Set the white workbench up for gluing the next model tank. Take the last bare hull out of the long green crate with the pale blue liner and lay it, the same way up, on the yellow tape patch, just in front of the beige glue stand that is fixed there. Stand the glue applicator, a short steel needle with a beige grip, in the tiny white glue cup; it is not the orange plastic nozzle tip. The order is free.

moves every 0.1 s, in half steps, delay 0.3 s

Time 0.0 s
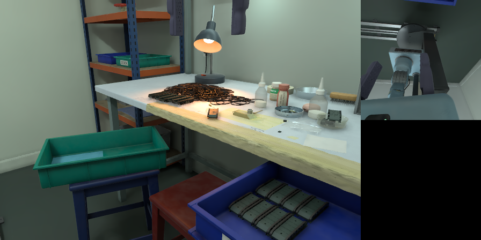C519 R514504327500600501583501444072e439460296

hold
B503500500
B509500500
B518500500
B528500500
B537500501
B544500501
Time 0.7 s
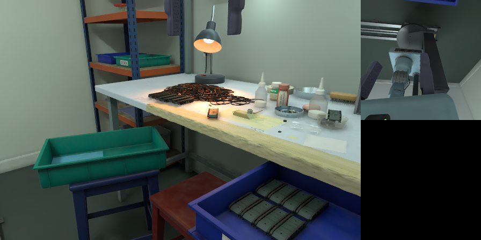C519 R513504328500600501583501444072e438460298

B550501501
B555501501
B560500501
B564500501
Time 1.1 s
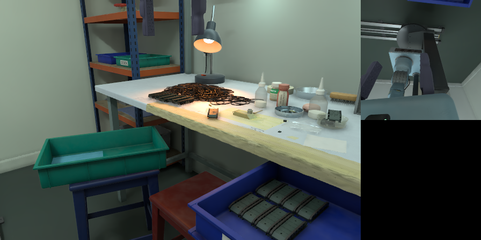C519 R502504342500600501583501444072e428460310

B566500501
B566500501
B565500500
B562500500
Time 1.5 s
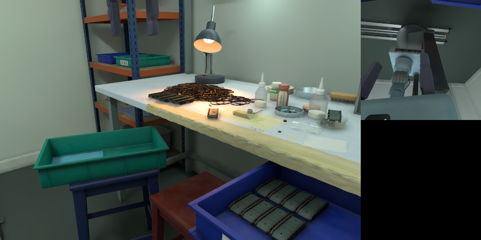C519 R485504363500600501583501445072e412460330

B560500501
B556500501
B551500501
B543500501
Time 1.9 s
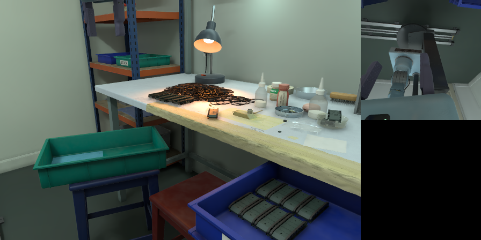C519 R467504386500600501583501445072e394460353

B536500501
B528499500
B519499500
B510500500
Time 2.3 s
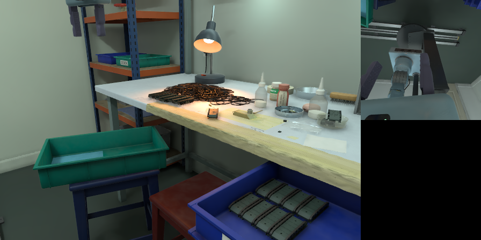C519 R454504403500600501584501445072e379460370

hold
hold
hold
hold
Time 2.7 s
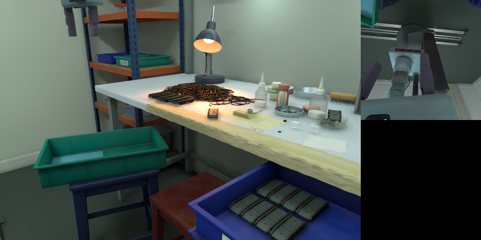C519 R449504409500600501584501445072e374460378

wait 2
R500500503
B500500499
R500500503 B500500498
R497500503500498500500 B500500497
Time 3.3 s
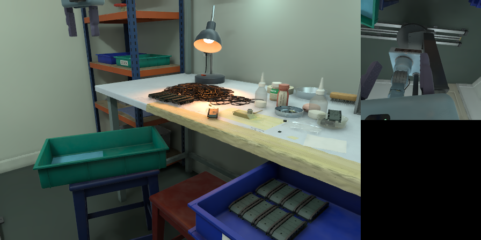C519 R450504408500600501584501445072e374460377

R497500505 B500500497
R497500505500498500500 B500500496
R497500505 B500500495
R497500505500498500500 B500500495
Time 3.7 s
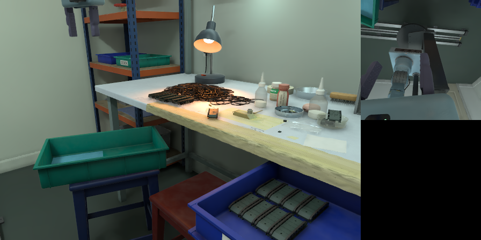C519 R450504409500600501584501445072e374460377

R496500508 B500500494
R495500509500498500500 B500500494
R493500508500496500500 B500500493
R493500508500496500500 B500500492
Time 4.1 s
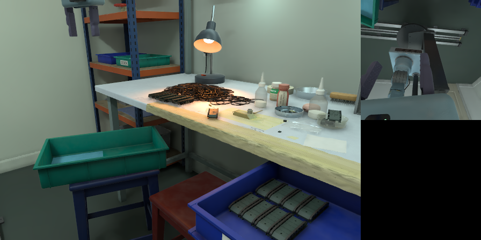C519 R450504408500600501584501445072e374460377

R493500511500496500500 B500500492
R493500513 B500500491
R493500511500496500500 B500500491
R493500511500496500500 B500500490
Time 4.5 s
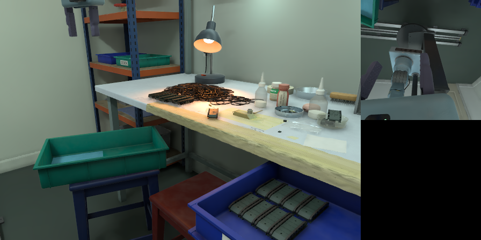C519 R450504408500600501584501445072e374460377

R491500515500496500500 B500500489
R491500515500496500500 B500500489
R491500515500496500500 B500500488
R491500515500496500500 B500500488
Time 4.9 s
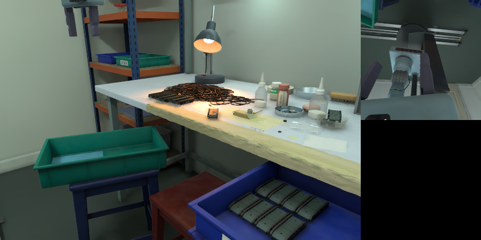C519 R450504408500600501584501445072e374460377

R490500516500494500500 B500500487
R488500517500494500500 B500500487
R489500519500494500500 B500500486
R489500519500494500500 B500500485
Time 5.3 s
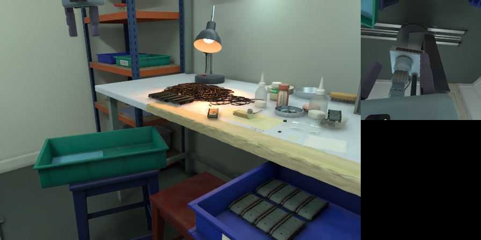C519 R450504408500600501583501445072e374459377

R487500518500494500500 B500500484
R487500518500494500500 B500500485
R488500520500494500500 B500500484
R488500520500494500500 B500500483
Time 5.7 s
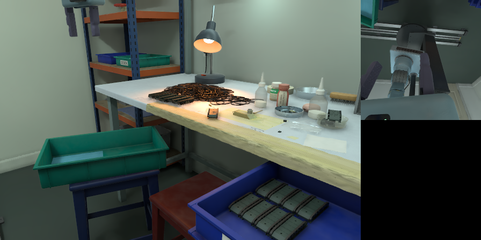C519 R450504408500600501584500445072e374459377

R486500521500494500500 B500500483
R485500523500492500500 B500500483
R485500523500492500500 B500500482
R486500521500492500500 B500500482
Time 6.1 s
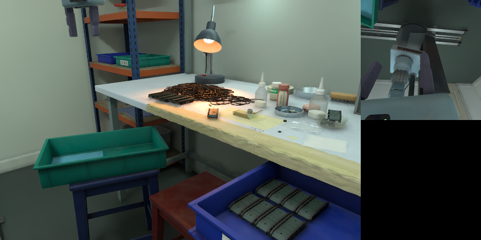C519 R450504408500600501583500445072e374459377

R486500524501492502500 B500500481
R484500525501492502500 B500500480
R486500524500494500500 B500500480
R484500525500494500500 B500500480
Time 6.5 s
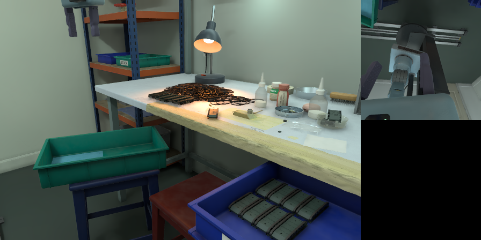C519 R450504408500600501584500445072e374459376

R483500527500492500500 B500500480
R483500527500492500500 B500500480
R484500525500492500500 B500500479
R484500525500490500500 B500500478
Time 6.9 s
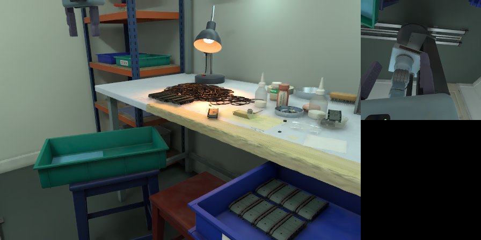C519 R450504408499600501583501445072e375459376

R483500527500490500500 B500500478
R481500528500492500500 B500500478
R481500528500492500500 B500500478
R481500528500490500500 B500500477
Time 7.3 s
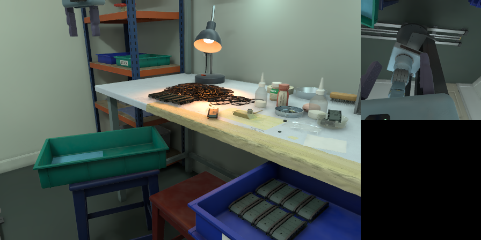C519 R450504408500600501583501445072e375458376

R483500529500490500500 B500500477
R483500529500492500500 B500500476
R481500528500492500500 B500500476
R480500529500490500500 B500500476
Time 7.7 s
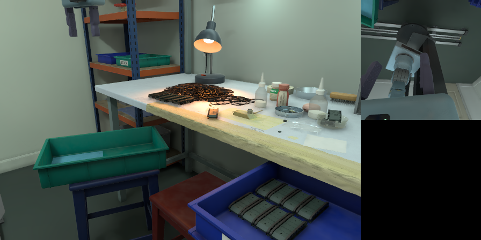C519 R450504408500600501584501445072e375458375

R481500531500490500500 B500500476
R481500531500490500500 B500500476
R483500529500490500500 B500500476
R481500531500490500500 B500500475
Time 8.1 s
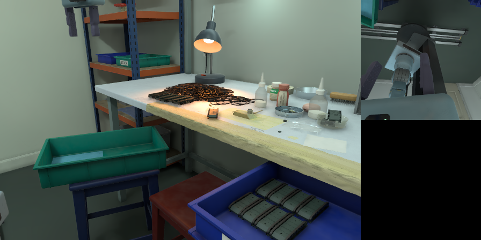C519 R450504408500600501583501444072e375458375

R481500531500490500500 B500500475
R480500529500490500500 B500500475
R481500531500490500500 B500500475
R479500532500490500500 B500500475
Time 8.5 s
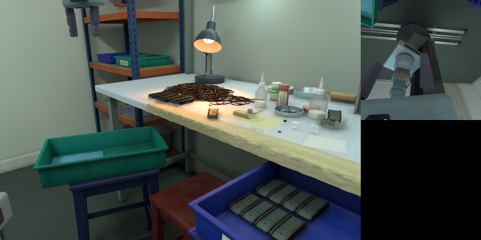C519 R450504408500600500583501445072e376458374

R479500532500490500500 B500500475
R479500532500490500500 B500500475
R481500531500490500500 B500500475
R481500531500490500500 B500500475
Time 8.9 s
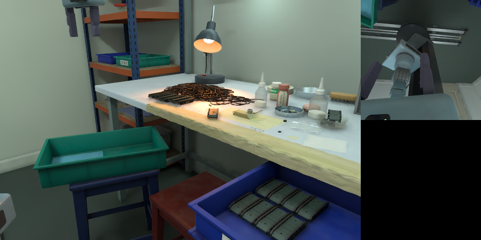C519 R450504408500600500583500445072e376457374

R481500531500492500500 B500500474
R479500532500490500500 B500500475
R479500532501490502500 B499500475
R479500532501490502500 B500500475
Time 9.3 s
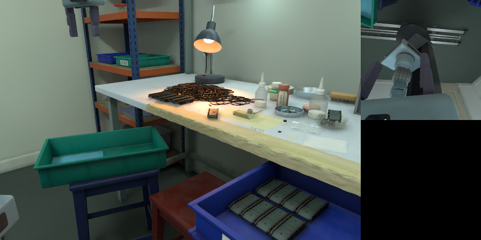C519 R450504408500600500583500444072e376457373

R481500531500490500500 B500500474
R481500533500490500500 B500500475
R478498528502490499500 B500500475
R482502532500490500500 B500500475
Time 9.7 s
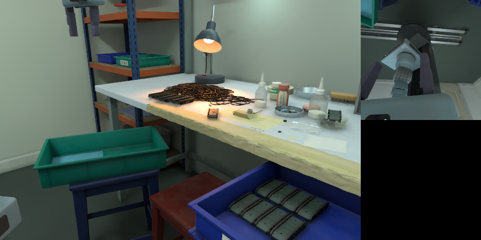C519 R450504408499600501583501444072e376457373

R478498530500490500500 B500500475
R482502532500490500500 B500500475
R478498528500492500500 B500500475
R484500531500492500500 B500500476
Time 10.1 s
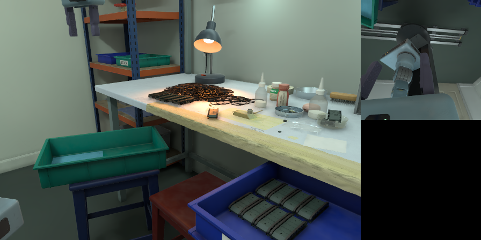C519 R451504407500600501583501444072e376457372

R481500531500490500500 B500500476
R481502531500490500500 B500500476
R481500528500490500500 B500500476
R483500529500490500500 B500500477
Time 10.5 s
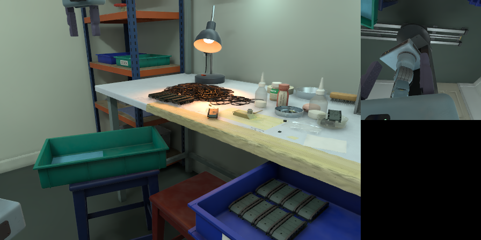C519 R451504407500600501583500444072e377457371

R483500529500490500500 B500500477
R483500529500492500500 B500500477
R481500528500492500500 B500500477
R481500528500490500500 B500500477
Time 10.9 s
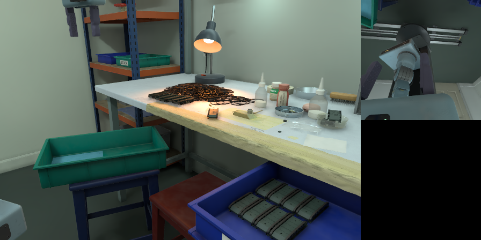C519 R451504407500600501583500444072e377457371

R483500527500490500500 B500500478
R484500528500492500500 B500500478
R483500527500492500500 B500500479
R483500527500492500500 B500500479
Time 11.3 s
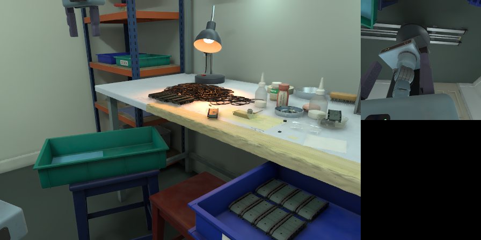C519 R451504407500600501583500444072e377457370

R484500525500492500500 B500500479
R486500524500492500500 B500500480
R484500525501492502500 B500500480
R484500525501492502500 B500500480
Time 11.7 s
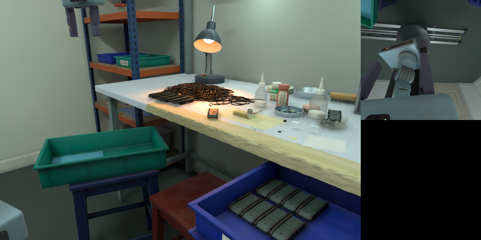C519 R451504407500600500583500444072e378457370

R486500524500492500500 B500500481
R486500524500492500500 B500500481
R485500523500494500500 B500500481
R486500521500494500500 B500500482
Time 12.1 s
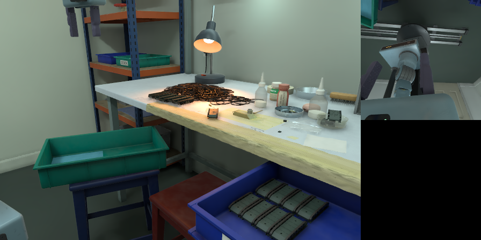C519 R451504407499600501583501444072e378457369

R488500523500492500500 B500500483
R488500523500492500500 B500500483
R488500520500494500500 B500500483
R488500520500494500500 B500500484
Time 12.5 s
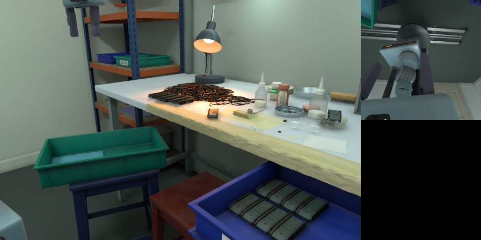C519 R451504406500600501582501443072e378456368

R488500520500494500500 B500500485
R488500520500494500500 B500500485
R490500516500494500500 B500500485
R490500516500496500500 B500500486
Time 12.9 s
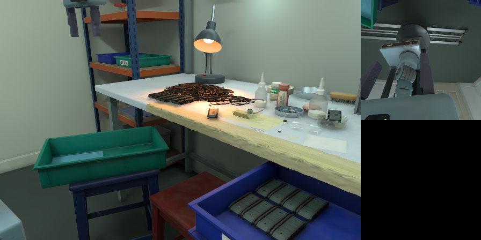C519 R451504407500600501583501444072e379456368

R490500516500496500500 B500500487
R491500518500494500500 B500500488
R491500515500494500500 B500500488
R491500515500496500500 B500500488
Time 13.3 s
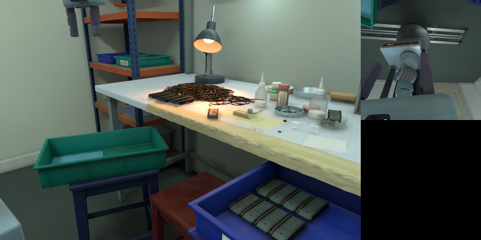C519 R451504406500600501582501443072e379456367

R491500515500496500500 B500500489
R493500513500496500500 B500500490
R493500511500496500500 B500500490
R493500511500496500500 B500500490
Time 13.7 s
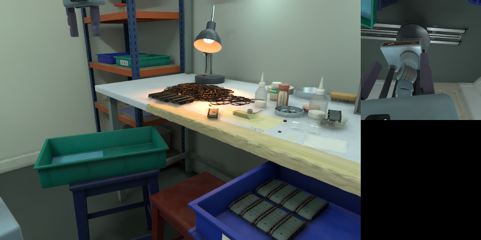C519 R451504406500600500582500443072e379456367

R492500512 B500500491
R493500511500498500500 B500500492
R495500509500496500500 B500500493
R496500508 B500500493
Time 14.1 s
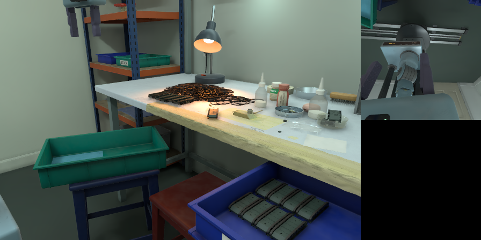C519 R451504406500600500582500443072e379456367

R496500508500498500500 B500500494
R496500508500498500500 B500500494
R495500507 B500500495
R497500505500498500500 B500500496
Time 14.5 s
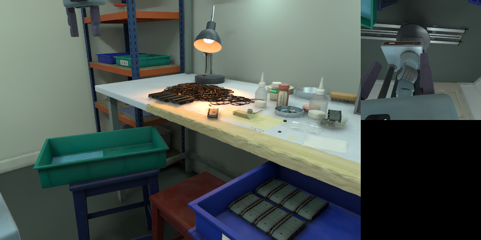C519 R451504406500600500582500443072e379456366

R497500505 B500500496
R498500504500498500500
B500500498
R498500501 B500500498
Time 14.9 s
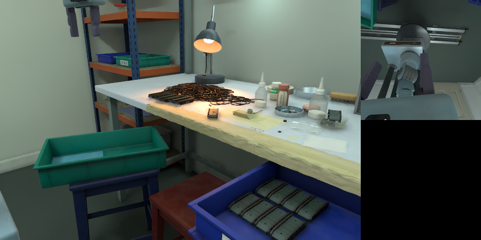C519 R451504406500600500582500443072e379456366

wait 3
R498502501497496500478
R500506503493492498500
R501514507488486497500
R499518511482480494500
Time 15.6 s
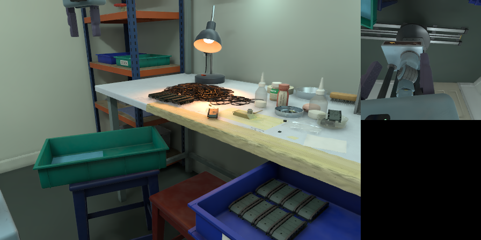C519 R451504406500600500582500443072e379456366

R497524515475472492500
R495528517470466491500
R498532520467462491500
R498530520467460491500
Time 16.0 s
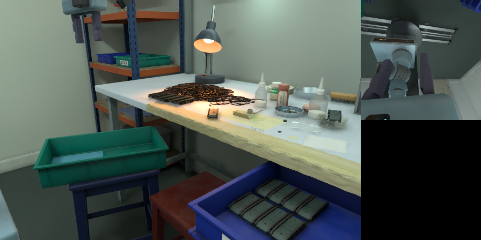C519 R451508408504599489589491455050e381457367

R498530520467460491500
R499530521467460491500
R498532522467460491500
R498530522467462491500
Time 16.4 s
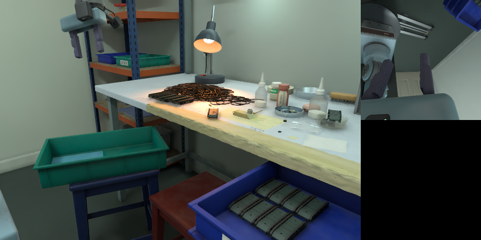C519 R450514412517593468596477486050e384457370

R499530524466460489500
R500532526467460491500
R496534527468460492500
R495536529469460497500
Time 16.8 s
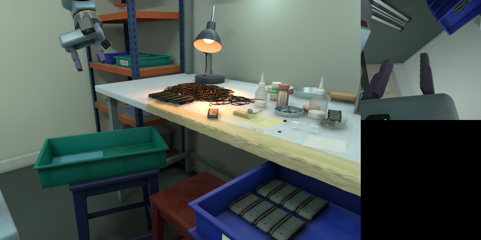C519 R450521417536581454593471522050e387458374

R495540532468460502500
R493544533468460505500
R490546536468460508500
R490548539468460511500
